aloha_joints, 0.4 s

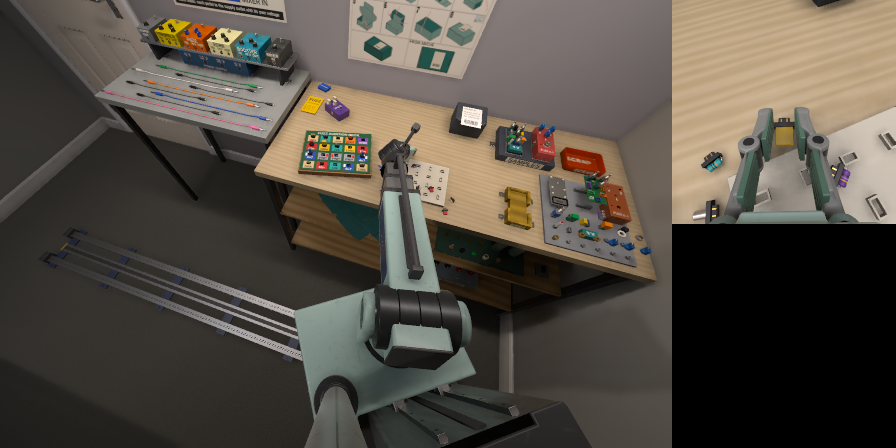R joints 21 76 52 51 -50 -36 -114, 673 -349 48, 49 -67 -56, -82 -58 -3, 20. Torso joints 687. Base. Camera 18 152 790, 47 -13 -87, -27 -96 0
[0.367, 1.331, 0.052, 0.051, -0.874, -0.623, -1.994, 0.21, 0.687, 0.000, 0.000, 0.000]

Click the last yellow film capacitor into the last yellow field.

[0.318, 1.413, 0.054, 0.053, -0.763, -0.788, -1.781, 0.00, 0.687, 0.000, 0.000, 0.000]
